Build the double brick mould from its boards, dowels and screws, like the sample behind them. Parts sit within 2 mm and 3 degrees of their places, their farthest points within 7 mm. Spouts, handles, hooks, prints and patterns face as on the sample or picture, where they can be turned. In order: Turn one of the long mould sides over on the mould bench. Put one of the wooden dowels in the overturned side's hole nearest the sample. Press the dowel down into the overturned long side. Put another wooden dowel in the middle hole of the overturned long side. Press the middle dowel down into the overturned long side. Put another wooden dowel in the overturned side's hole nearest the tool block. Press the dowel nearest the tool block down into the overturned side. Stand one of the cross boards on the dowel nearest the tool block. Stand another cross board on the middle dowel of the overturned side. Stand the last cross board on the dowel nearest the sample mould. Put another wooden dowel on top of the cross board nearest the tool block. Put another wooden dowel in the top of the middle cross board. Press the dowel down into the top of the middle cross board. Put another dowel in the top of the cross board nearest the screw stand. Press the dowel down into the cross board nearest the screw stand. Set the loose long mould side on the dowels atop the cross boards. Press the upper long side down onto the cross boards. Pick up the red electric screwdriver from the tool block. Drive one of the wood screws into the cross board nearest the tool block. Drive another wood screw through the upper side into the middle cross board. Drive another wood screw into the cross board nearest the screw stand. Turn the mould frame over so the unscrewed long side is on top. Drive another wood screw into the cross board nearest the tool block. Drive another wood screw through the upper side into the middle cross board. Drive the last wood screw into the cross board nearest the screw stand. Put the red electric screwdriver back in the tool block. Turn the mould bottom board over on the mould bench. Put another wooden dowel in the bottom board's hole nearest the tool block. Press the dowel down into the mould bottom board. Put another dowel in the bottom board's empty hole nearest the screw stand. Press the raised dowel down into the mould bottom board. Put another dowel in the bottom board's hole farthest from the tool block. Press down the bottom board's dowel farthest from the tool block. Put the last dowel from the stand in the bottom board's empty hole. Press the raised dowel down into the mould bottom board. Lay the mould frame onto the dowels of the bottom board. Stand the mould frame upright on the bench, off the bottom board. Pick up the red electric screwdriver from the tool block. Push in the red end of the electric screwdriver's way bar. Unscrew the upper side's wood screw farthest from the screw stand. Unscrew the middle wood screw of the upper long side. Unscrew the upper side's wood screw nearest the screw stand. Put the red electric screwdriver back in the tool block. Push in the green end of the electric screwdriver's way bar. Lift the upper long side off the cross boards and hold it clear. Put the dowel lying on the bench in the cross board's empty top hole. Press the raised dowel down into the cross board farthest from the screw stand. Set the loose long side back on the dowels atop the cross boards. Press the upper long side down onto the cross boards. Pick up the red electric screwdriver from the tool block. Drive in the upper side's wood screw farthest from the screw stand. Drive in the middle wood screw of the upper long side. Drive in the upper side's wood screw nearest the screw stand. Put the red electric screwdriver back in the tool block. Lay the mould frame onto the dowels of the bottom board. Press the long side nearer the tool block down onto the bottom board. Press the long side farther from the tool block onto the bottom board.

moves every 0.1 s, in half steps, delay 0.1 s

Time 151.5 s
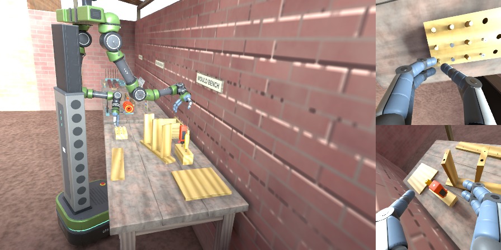C519 R497608658485558420415535541094t500444645i512555647m488555647e417588665 L361672726500600500507500400008t500513645i512488647m488488647e281596715

L498512500
L498508500
L498504500
hold
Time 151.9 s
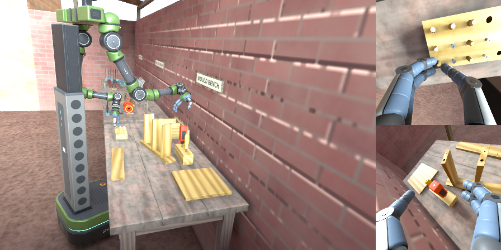C519 R497608658485558420415535541094t500444645i512555647m488555647e417588665 L361674726500600500506500400008t500513645i512488647m488488647e281596715

hold
Lt500495500i500505500m500505500
hold
Li500505500m500505500
Lt500501500i500501500m500505500
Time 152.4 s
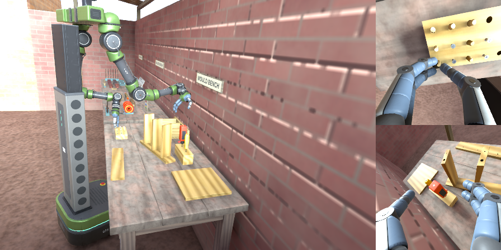C519 R497608658485558420415535541094t500444645i512555647m488555647e417588665 L361674726501600500507500400003t500510645i512490647m488491647e281596715

Lt500499499i500501499m500500499
hold
hold
Lt500499500
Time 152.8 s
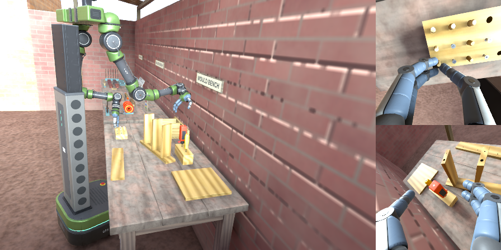C519 R497608658485558420415535541094t500444645i512555647m488555647e417588665 L361674726501600500507500400001t500510645i512491647m488494646e281596715

hold
hold
L498490500
L498476500
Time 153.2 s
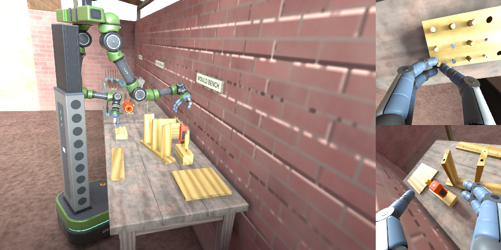C519 R497608658485558420415535541094t500444645i512555647m488555647e417588665 L361674726501600500507500400002t500510645i512490647m488492646e281596715

L500454500
L500438500
L498420498
L498408498500500502500
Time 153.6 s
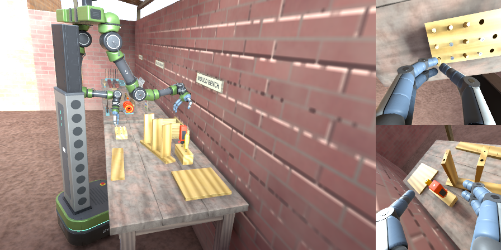C519 R497608658485558420415535541094t500444645i512555647m488555647e417588665 L362668726501600500507500400002t500510645i512490647m488492646e280596715

L498396498
L498396500
L498426500
L498462500
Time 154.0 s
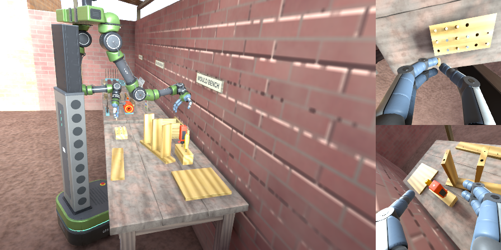C519 R497608658485558420415535541094t500444645i512555647m488555647e417588665 L361651726500600500507500400002t500510645i512490647m488492646e279596714

hold
hold
hold
hold
hold
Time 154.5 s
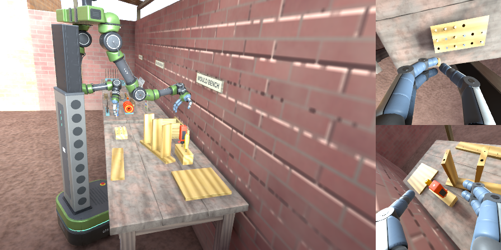C519 R497608658485558420415535541094t500444645i512555647m488555647e417588665 L361646726500600500507500400002t500510645i512490647m488492646e279596715

B499498500
B497492500
B493483500
L500498494502500500500 B489474500
B485466500
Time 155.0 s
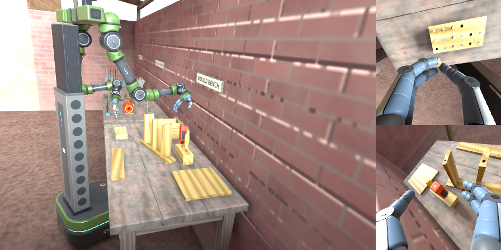C519 R498607656485557419416535540094t500444645i512555647m488555647e418588662 L362646724500600499507499400002t500510645i512490647m488492646e280596711

L501498490 B481458499
B478452499
B477447499
B475443500
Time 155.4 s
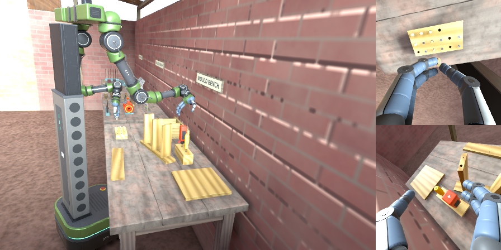C519 R505608633485558420416535541094t500444645i512555647m488555647e426588637 L369646702500600500506500400002t500510645i512490647m488492646e288596687

B474439500
B473437499
B472436499
B472437499
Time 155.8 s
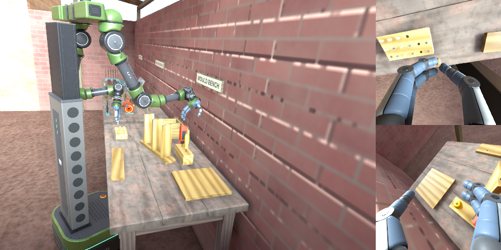C519 R513608609485557420416535541094t500444645i512555647m488555647e433588617 L378646678500600500506500400002t500510645i512490647m488492646e295596667

B474439499
B475443499
B477447500
B479453500
